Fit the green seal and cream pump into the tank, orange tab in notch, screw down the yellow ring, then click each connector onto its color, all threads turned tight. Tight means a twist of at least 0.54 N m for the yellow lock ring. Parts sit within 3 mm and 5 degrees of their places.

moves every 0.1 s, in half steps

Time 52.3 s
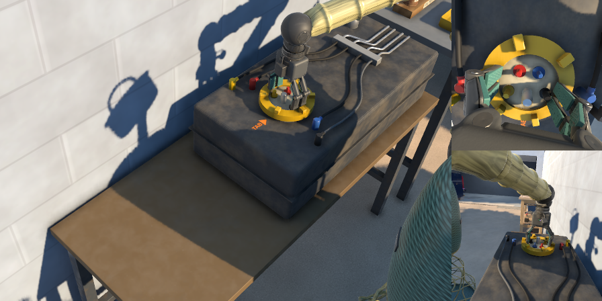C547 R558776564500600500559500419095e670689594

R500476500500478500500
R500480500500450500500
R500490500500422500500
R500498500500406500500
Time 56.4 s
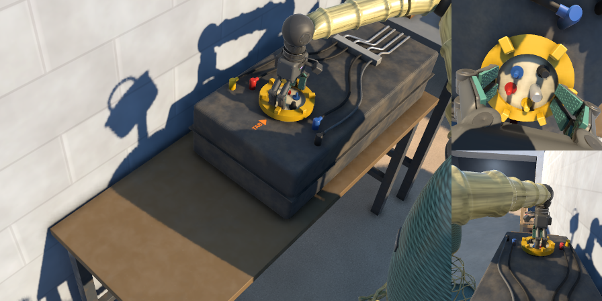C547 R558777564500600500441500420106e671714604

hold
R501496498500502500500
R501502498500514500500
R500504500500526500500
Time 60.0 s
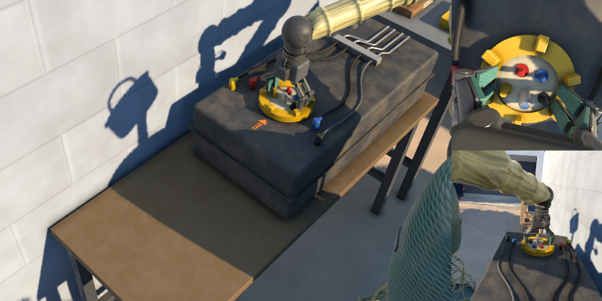C547 R558778563500600500572500430107e671695597

hold
R500498500500508500500
hold
R500498500500510500500
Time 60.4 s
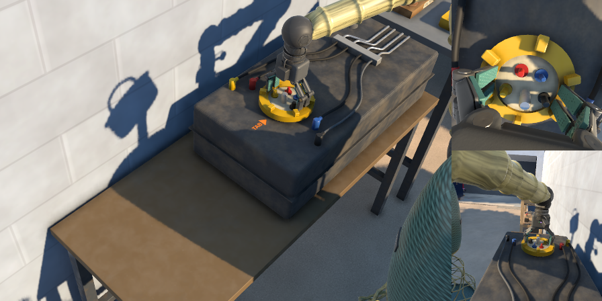C547 R558778563500600500570500428107e671695597

hold
hold
R501498498500506500500
R501498498502506501500
R501498498502506501500
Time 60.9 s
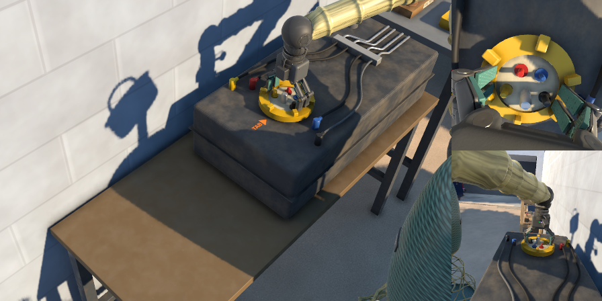C547 R558778563500600500568500426108e671694597

R501498498500508500500
hold
R502498501500508500500
R501500498500500500500
hold
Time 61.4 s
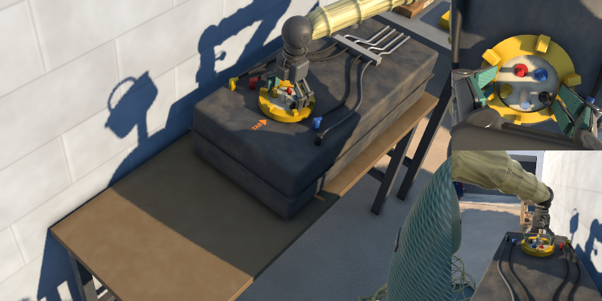C547 R558778563500600500568500427108e671695597

hold
hold
hold
R500494500500502500490
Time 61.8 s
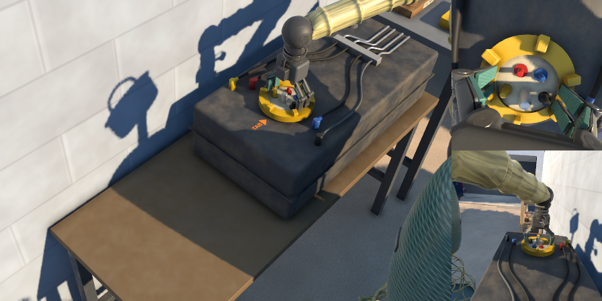C547 R558778563500600500568500427108e671694597

R500490500
R498486499
R499482498
R499462498
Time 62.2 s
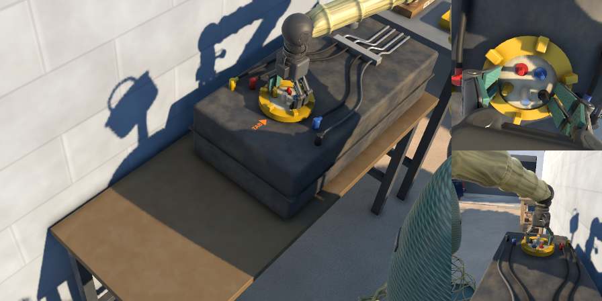C547 R558775564500600500568500427098e671694596

R501442498
R501436498
R501444498
R500462500
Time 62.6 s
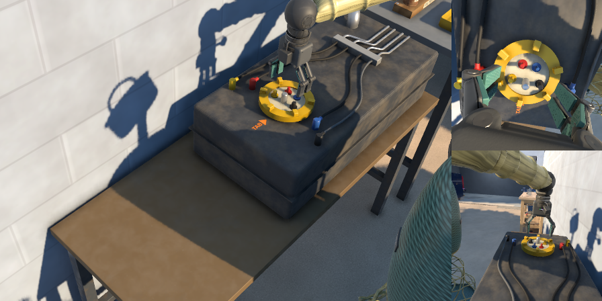C547 R558763563500600500568500426098e674690594

R500478500
hold
R499498498
hold
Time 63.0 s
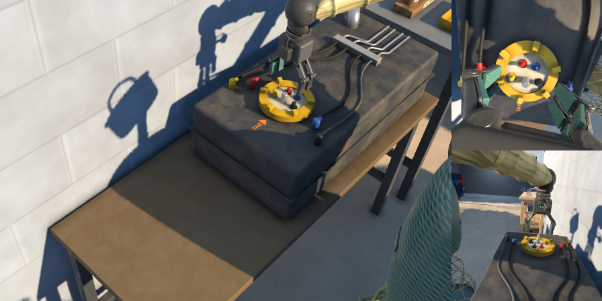C547 R558761563500600500567500426098e674689594

hold
B499500500
B491500500
B477500500
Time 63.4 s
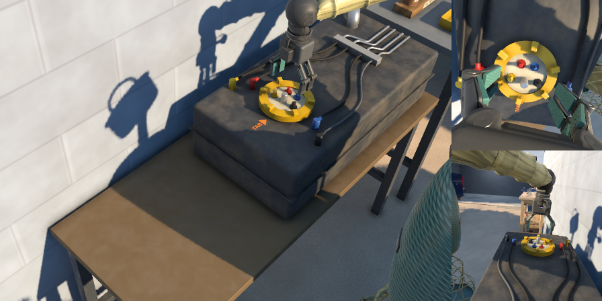C547 R559761563500600500567499426098e675689593

B462500500
B452500500
B449500500
B451500500
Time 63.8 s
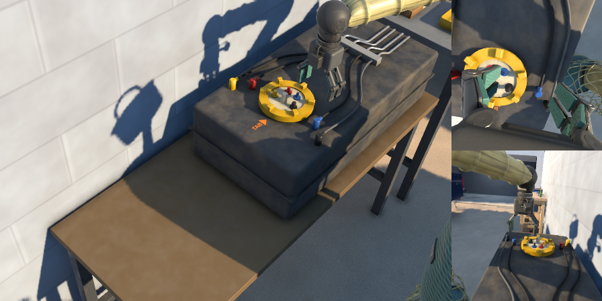C547 R581761555500600500567500426098e693689587

B459500500
B473500500
hold
hold
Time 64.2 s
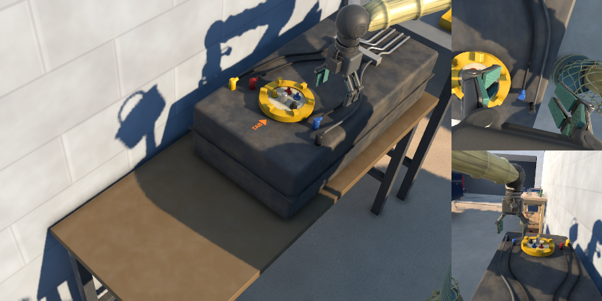C547 R589761552500600500567500426098e705689582

hold
hold
hold
hold
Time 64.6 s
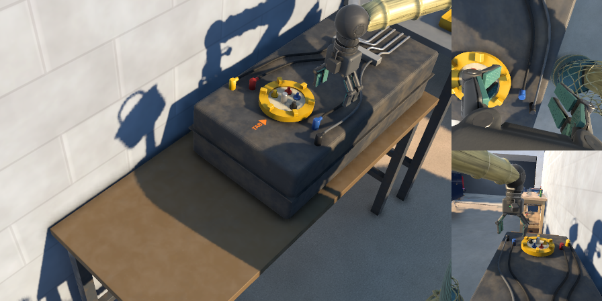C547 R589761552500600500567500426098e705689582

hold
hold
hold
hold
R499498498499494502493
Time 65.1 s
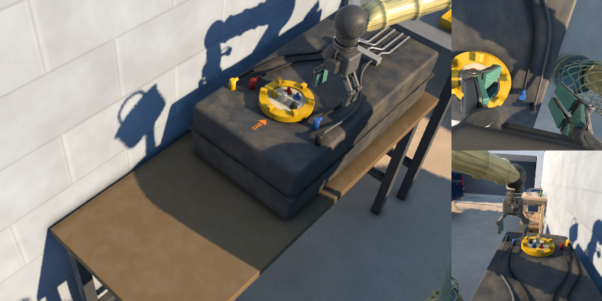C547 R589761552500600500567500426098e705689582

R495496494499482504484
R489494488499456510500
R484492483497430516495
R483492480499414518500
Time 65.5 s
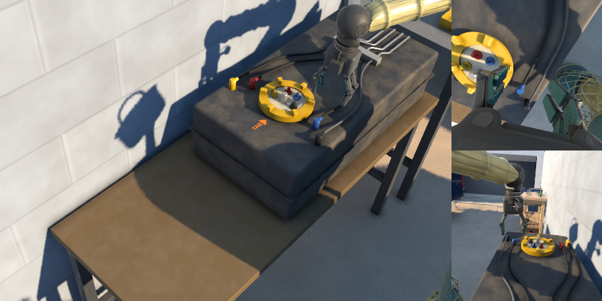C547 R587760550495600498583503444079e706693584

R482494482503406524496
R482494482507404527500
R482494482509404526495
R484496483515406527500
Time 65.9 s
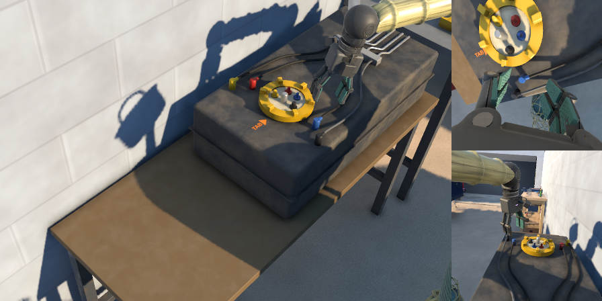C547 R584758547480598493597520512068e709702588

R482498482516406530496
R484496483519406533500
R484500483524408532493
R482504482530408534500
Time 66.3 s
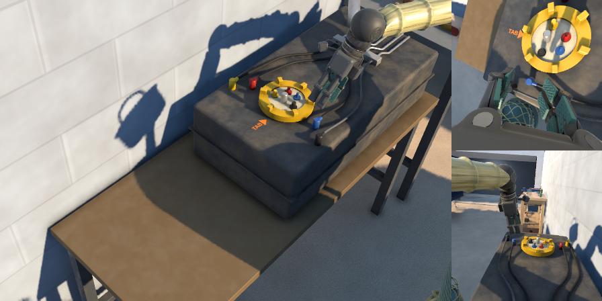C547 R580758542464592486550532580054e713711591

R482506482531410536494
R486512483533414537500
R489518488535422536497
R492522491529438530500
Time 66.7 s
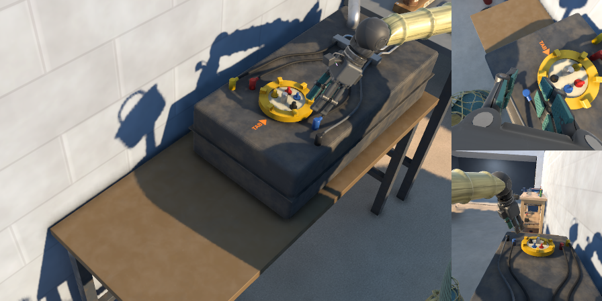C547 R576761539451585481484512598044e717720592

R497524495521458521500
R501520498512478510500
R501514498503492503500
hold
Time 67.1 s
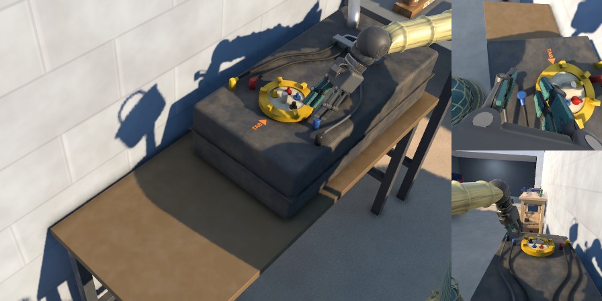C547 R576765539447582479463500593044e719725593

hold
hold
hold
R500506500500502500493
R502516501500502500487
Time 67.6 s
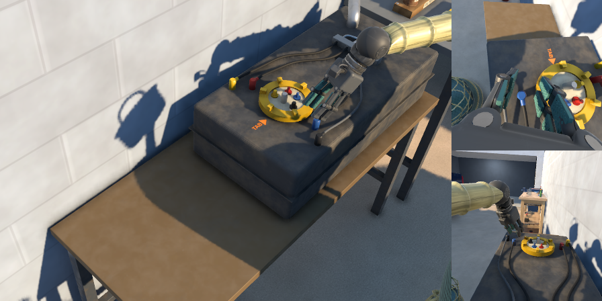C547 R576766539447582479464500593043e719726593

R502528499
R501534498
R500528500
R500518500
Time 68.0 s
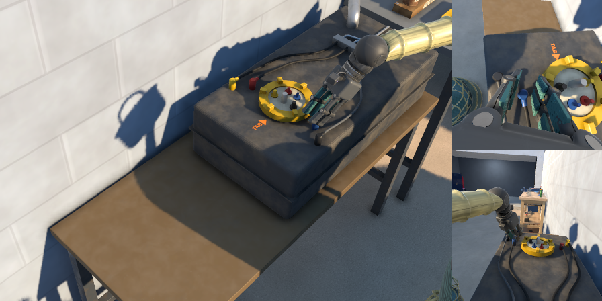C547 R576772539447582479464500593031e719728593

hold
hold
R501498498500500500469
hold
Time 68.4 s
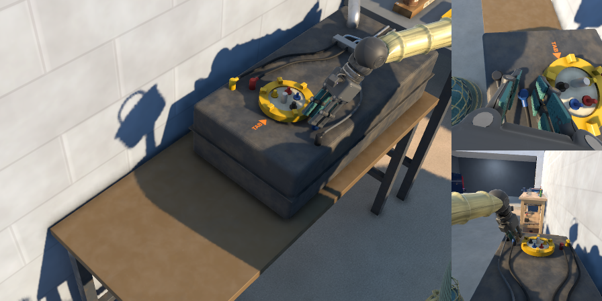C547 R576773539447582479464500593028e719728593

hold
hold
hold
R498494499
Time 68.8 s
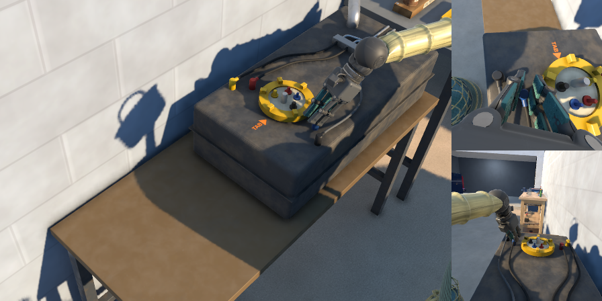C547 R576773539447582479464500593019e719728593

R498486499
R500468500
R499452504
R493440523
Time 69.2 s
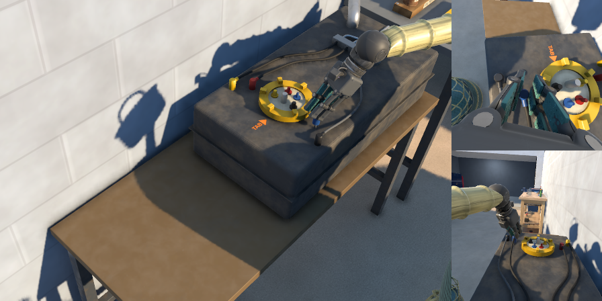C547 R576767540446582479464500593019e719726593

R487434544
R482440566
R481450578
R480466582
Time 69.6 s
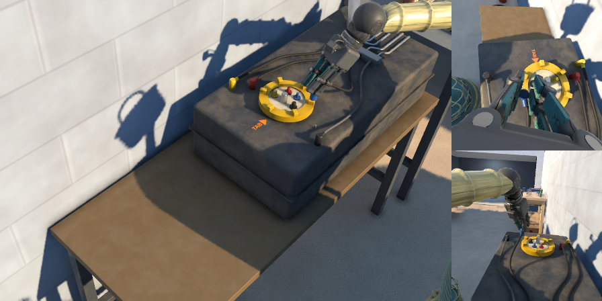C547 R573754553447582479464501593019e719724593

R480482575502500501500
R485504556
R490522533
R496524513
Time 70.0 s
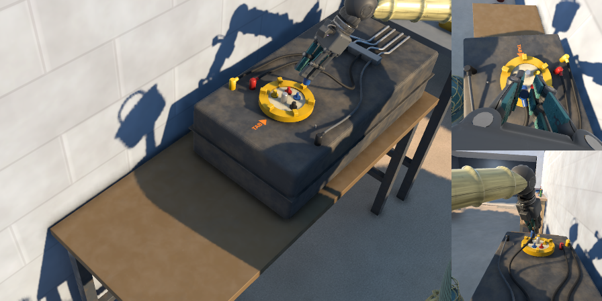C547 R569754566447582479464500593019e718724593

R499516502
R501506498
hold
hold
R495500496
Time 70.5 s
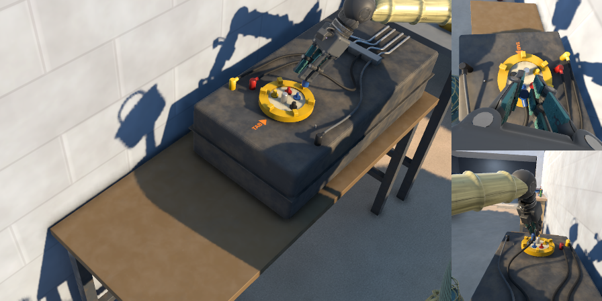C547 R569756567447582479464500593019e718724593

R489504495
R480512490
R474518488
R481522492
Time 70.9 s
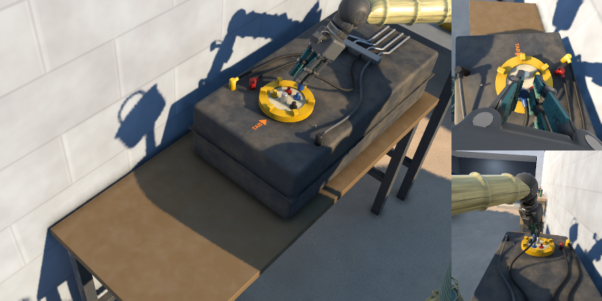C547 R565759565447582479464500593019e715721593

R493522496
R499520498
R501520498
R501522498
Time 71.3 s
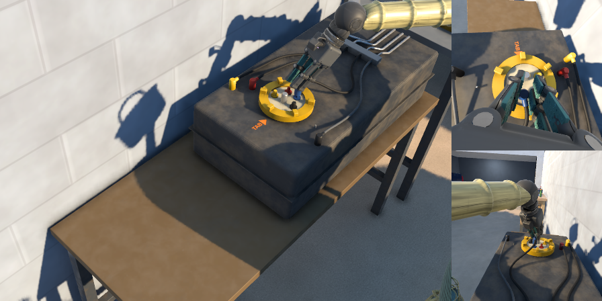C547 R564763565446582479464500593019e714722593

R500526500
R500536500
R500536500
R498540499
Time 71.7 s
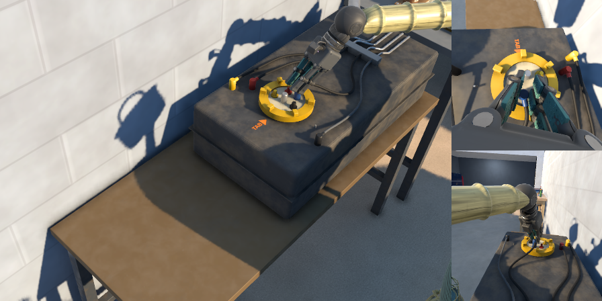C547 R564767565446581480464499593020e714723593

R498534499
R498528499
R498518499
R498508499
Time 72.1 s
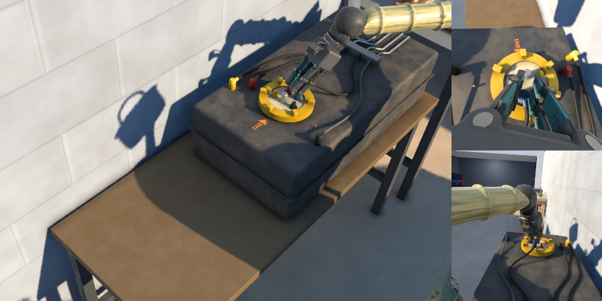C547 R564767565446582480464499593019e714723593

R498500499
hold
R499498498
hold
hold
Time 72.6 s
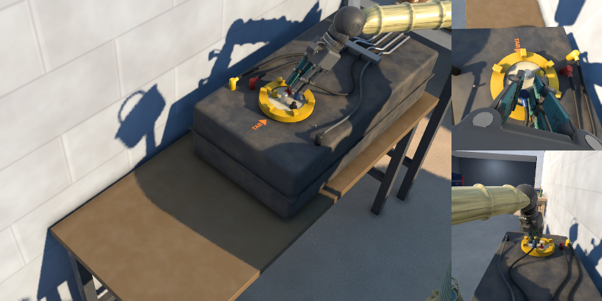C547 R564767565447582480464500593019e714723593

R499500498500500500510
R499500498500500500508
hold
R500500500
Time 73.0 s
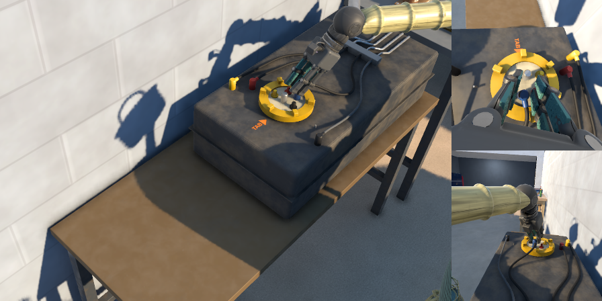C547 R564767564447582480464500593028e714722593

R500496500
R501492498
R498480499
R495462503
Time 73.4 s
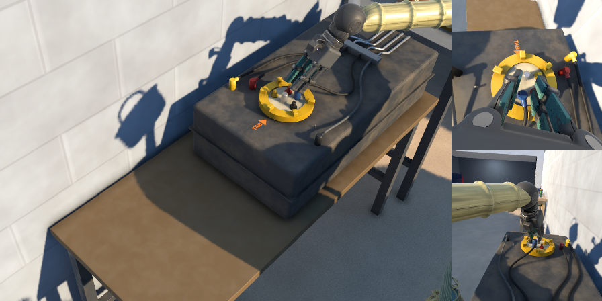C547 R564765565446582479464500593027e714722593

R476456510500502500506e478476498
R448458522500504500500e451458496
R420470537501506498508e429446493
R405484547500508500500
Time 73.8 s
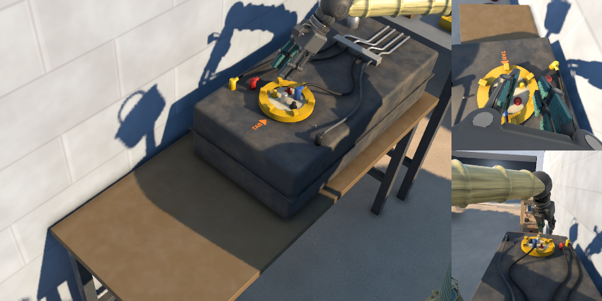C547 R551756571446582481467500594037e704713592

R402502548500508500504
R407518545502508501500
R425532536501506502500
R454542522501504502503
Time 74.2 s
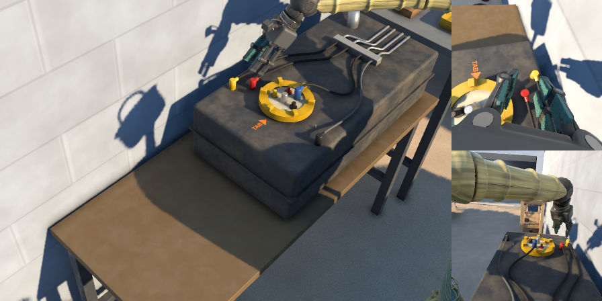C547 R534760579446582483471501596042e685707590

R482538511
R497522503
R501510498
hold
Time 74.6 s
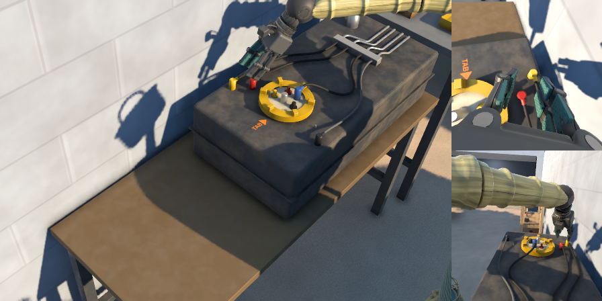C547 R532765581445582484472500596045e683708590

hold
R500500500
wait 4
R501506498500500500493
R501516498500500500486
